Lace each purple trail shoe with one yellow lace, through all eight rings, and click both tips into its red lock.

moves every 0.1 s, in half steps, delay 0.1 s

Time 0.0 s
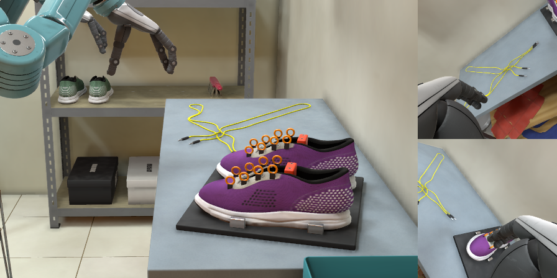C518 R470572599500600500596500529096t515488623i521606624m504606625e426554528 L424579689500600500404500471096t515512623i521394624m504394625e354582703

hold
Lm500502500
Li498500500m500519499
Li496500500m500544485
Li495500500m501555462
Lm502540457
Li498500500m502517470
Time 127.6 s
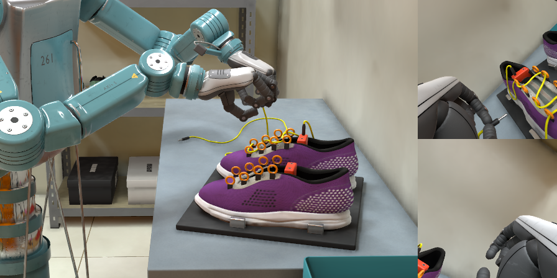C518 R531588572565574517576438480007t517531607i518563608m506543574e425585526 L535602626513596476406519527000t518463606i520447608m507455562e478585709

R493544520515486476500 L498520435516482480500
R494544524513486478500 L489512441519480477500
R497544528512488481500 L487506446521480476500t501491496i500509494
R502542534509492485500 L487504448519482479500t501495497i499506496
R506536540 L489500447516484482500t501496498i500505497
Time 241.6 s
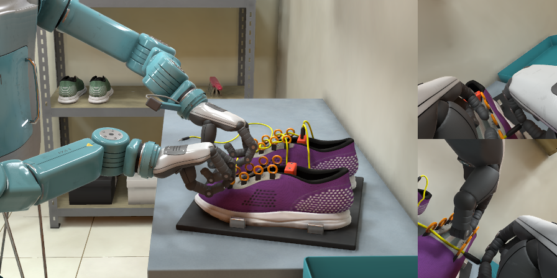C518 R513614540568573501573433484000t518539607i520551609m506545563e416592487 L516609552519592465407527523006t518468606i518438608m507457574e472576647

R497490486494500501500 L494500475494500501500e501500481
R497486488494500501500 L494502475494500501500
R498482492492500502500 L494500475494500501500
R499482494494500501500 L494504477494500501500
R499488496496500501500 L495508481
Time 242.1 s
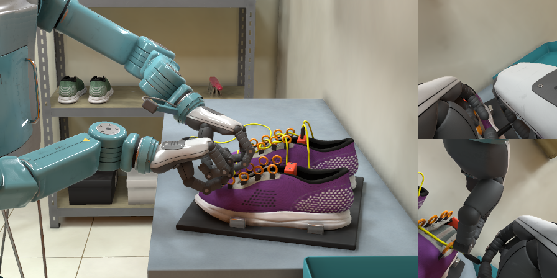C518 R512611537567574497574433487000t518539607i520551609m506545563e416590484 L515609545517590460406527521006t518468606i518438608m507457574e472577643

R500492498 L497510488
L498510492
L499508496
hold
hold
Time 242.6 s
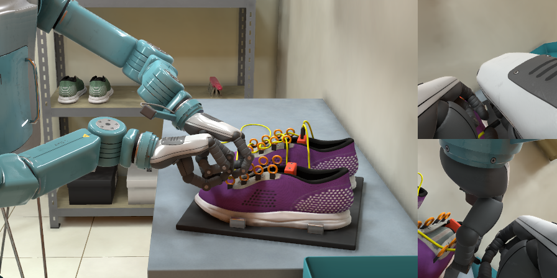C518 R512610537567574497574433488000t518539607i520551609m506545563e416589483 L514611543517590460406527521006t518468606i518438608m507457574e471579640

hold
Lt500496500i500504500
Li500505500
Lt500496500
Lt500502500i500505500
Li500505500
Li500505500
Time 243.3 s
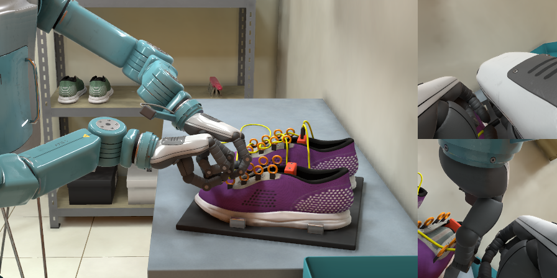C518 R512610537567574497574433488000t518539607i520551609m506545563e416590483 L514611543517590459406527521001t517466607i519444608m507457574e471579640

R500500500 Lt500500499i500501500
Lt500496499i500502499
Lt500496500i500503500
Lt500498500
Lt500499499i500502499
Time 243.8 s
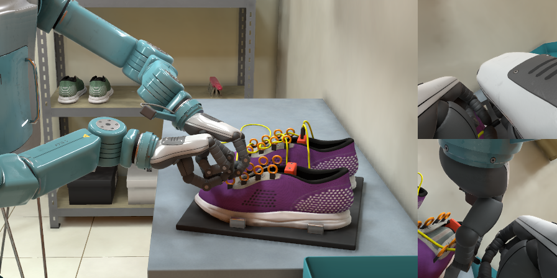C518 R512610537567574497574433488000t518539607i520551609m506545563e416590483 L514611543517590459406527521000t517466606i519447608m507457574e471579640

Lt501496497i501504496m500500497
Lt501493496i501505495
Lt501494497i501505496m500500497
Lt500493497i501507496m500500497
Lm500500497
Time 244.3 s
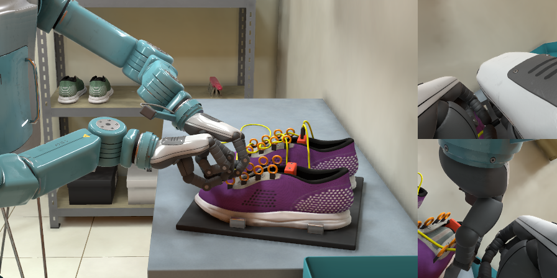C518 R512610537567574497574433488000t518539607i520551609m506545563e416590483 L514611543517590459406527521000t518465606i519448607m507457570e471579640

Lm500500497
Lt501493497m500500497
Rt503511493i502489492
Rt502510494i501490493 Li502508496m500500497
Rt501504498i501496498 Lt501490495i502510494
Rt500499500i501500500 Lm500499498
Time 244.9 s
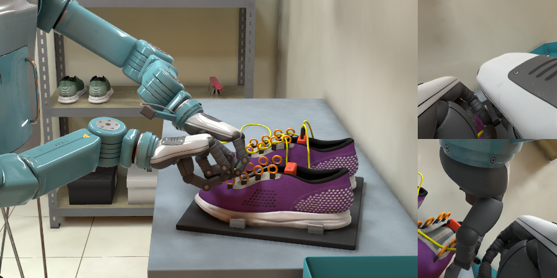C518 R512610537567574497574433488000t518539607i520551609m506545563e416590483 L514611543517590460406527521000t518464606i520448608m507457565e471579640

Ri500501500 Lt501489495i501511493
Rt500498500i500502500 Lm500499499
Rt500497500i500503500
Rt500495500i500506500m500500501
Rt500492501i499510500m500499505
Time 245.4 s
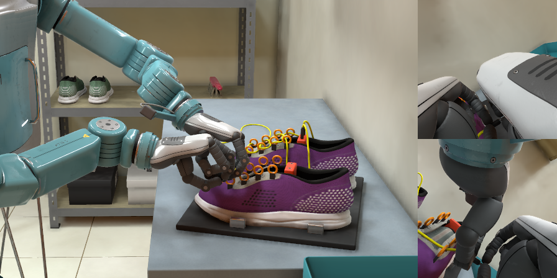C518 R512610537567574497574433488000t518536607i520554609m506545563e416590483 L514611543517590459406527521000t518464606i520448609m507455563e471579640

Rt500495500i498508499m500500506
Rt500499499m500500506
Rm500500506
Rm500499505
hold
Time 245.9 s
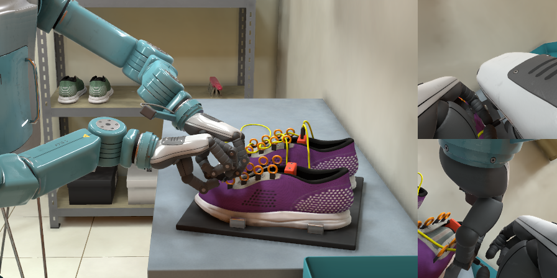C518 R512610537567574497574433488007t518531606i518563608m506544572e416590483 L514611543517590459406527521000t518464606i520448609m507455563e471579640

R499498496 L503496503502500500500
R498496490 L508490508504500499500
R496496484 L522478521510500500500
R496496484 L535470541516500500500
R497496488 L541468564516500504500e520456540
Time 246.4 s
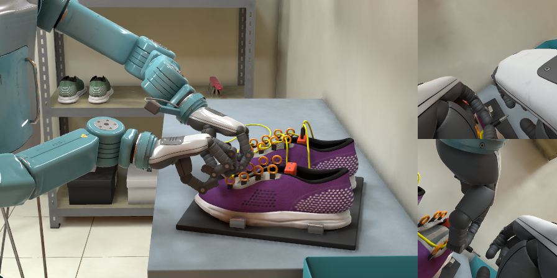C518 R512609534567574497574433488006t518531606i518563608m506543574e415589482 L517608546518592464406527522000t518464606i520448609m507455563e472577641

L538474585511500510500i502511491e513458563
R500498498 L534480597506502515500
L533484601504502517500
L534486603502500518500
R500500502 L532486603503500520500
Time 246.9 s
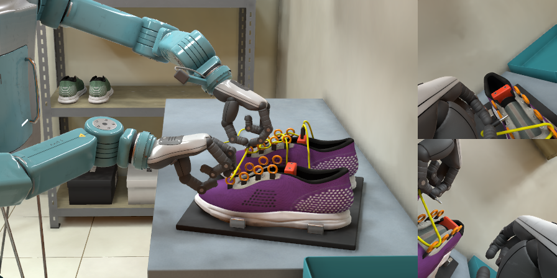C518 R511608533567574497574433488006t518531606i518563608m506543574e414588480 L526603569507596471404515525000t518464606i519448608m507455563e474568657

R506496509501502506500 L531486601501500520500e489466564
R515492519503502514500e532486513 L531488599500500518500e487466557
R528484530505502521500 L525496574502500516500
R537480542507504529500 L514506540501502512500
R540478552508504531500 L499524488502502508500
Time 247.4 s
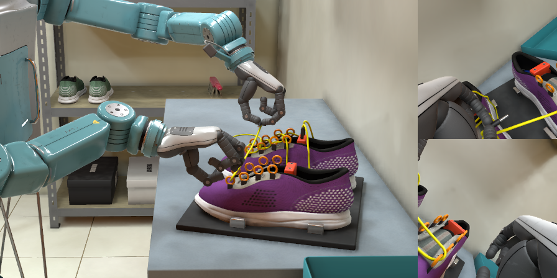C518 R515606538558581498580442485006t518531606i518563608m506543574e420586483 L533600592492596472403499525000t518464606i519448608m507455563e471560672

R540482560509504529500 L487540446501500504500
R532492564507502521500e553478563 L478548419
R524504564503500512500e540486560 L477546415
R514514550501500504500 L480538429
R508522531 L485526446
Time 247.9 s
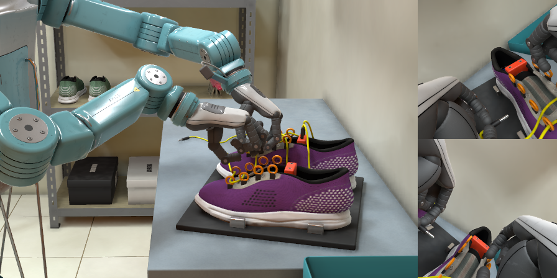C518 R523605554541591502589460481006t518531606i518563608m506543574e435580499 L529611577489596473403496526000t518464606i519448608m507455563e474565662

R503522514 L491516465
R501516504 L495510481
R500508502
hold
hold
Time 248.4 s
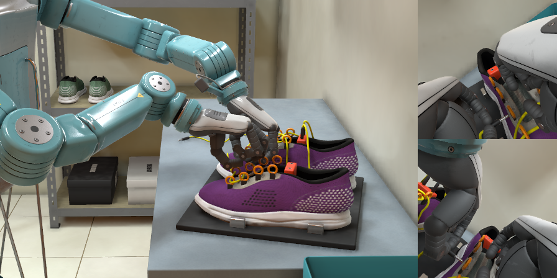C518 R524609557542591502589459480006t518531606i518563608m506543574e435582503 L527614570489596473403497526000t518464606i519448608m507455563e475568655

L500500500
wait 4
Lt502490496i503512491
hold
hold
hold
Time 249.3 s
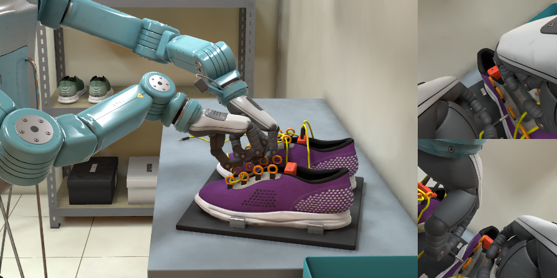C518 R524609557542591502589459480006t518531606i518563608m506543574e435582503 L527614570489596473403497526000t518464606i519448608m507455563e474568655

hold
hold
R500504502 L501500496
R503506503 L500500492498502500500
R504508507 L498498484
R502510508 L496498483498502500500
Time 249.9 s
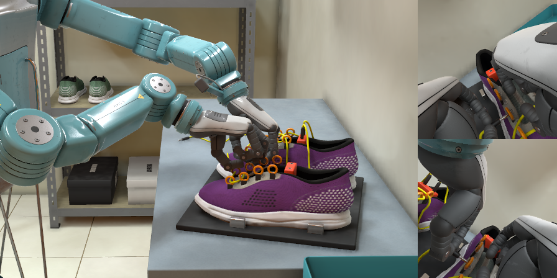C518 R524610557542591502589459480006t518531606i518563608m506543574e435582504 L527614569489595472404497526000t518464606i519448608m507455563e475568655

R501512506 L495498481
R501510504 L496498483
R500506502 L497498486
R500504502 L498500492
L499500494
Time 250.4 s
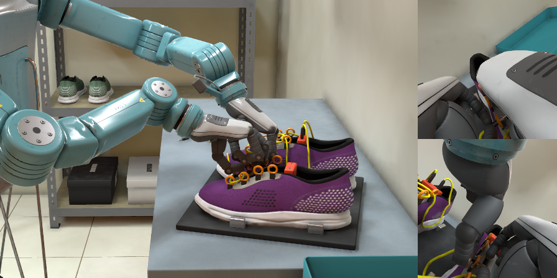C518 R525612558542591502589459480006t518531606i518563608m506543574e435583505 L526613565489595472404497527000t518464606i519448608m507455563e475569652

hold
L500500500
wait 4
Rt500503500i500496500
Rt499505500i500495500
Ri500495500
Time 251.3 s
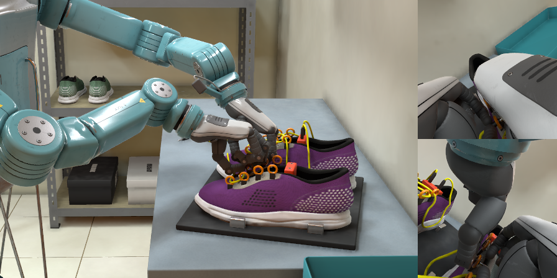C518 R525612558542591502589459480004t518533606i518561608m506543574e435583506 L526613565489595472404497527000t518464606i519448608m507455563e475569651

Rt500502500i501495500
Rt500501500i500495500
Rt500501500i500495500
Rt500502500i500495499
Rt500503500
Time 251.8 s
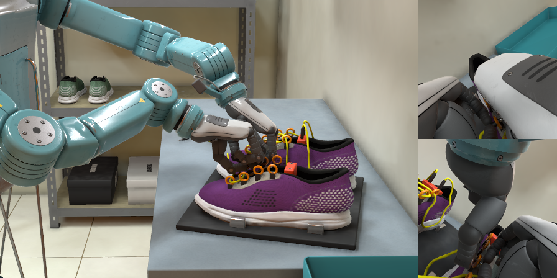C518 R525612558542591502589459480000t517537606i519554608m506543574e435583506 L526613565489595472404497527000t518464606i519448608m507455563e475569651

Rt500503500i500498500
Rt500499500
Rt501503497i501495497m500500499
Rt501507495i502492494m500500497
Rt501510494i502491493m500500497
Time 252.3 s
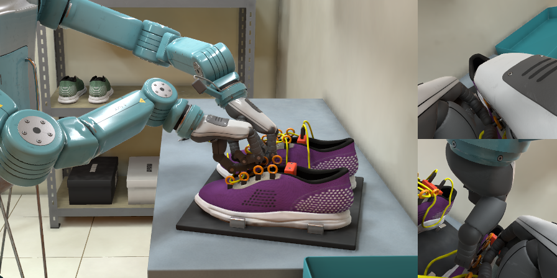C518 R525612558542591502589459480000t518538606i519552608m506543573e435583506 L526613565489595472404497527000t518464606i519448608m507455563e475569651

Ri502491494m500500497
Rm500500497 Lt500492496i502511492
Rm500500497 Lt500496499i501505497
Rm500500497 Lt500501500i500499500
hold
R500500500m500500497 Lt500502500i499498500
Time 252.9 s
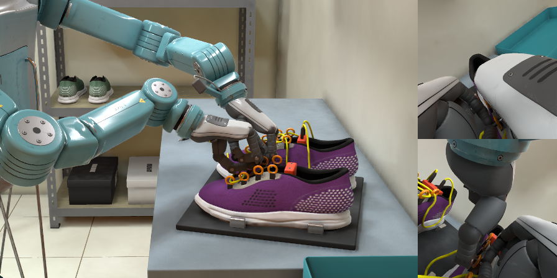C518 R525612558542591502589459480000t518538606i519551608m506543568e435583506 L526613565489595472404497527000t518465607i519448609m507455563e475569651

Lt500503500i499498500
Lt500505501i499495500m500500501
Rm500501498 Lt500504500i499491500m500501505
Lt500501499i499493499m500502507
Lt500499499m499501507
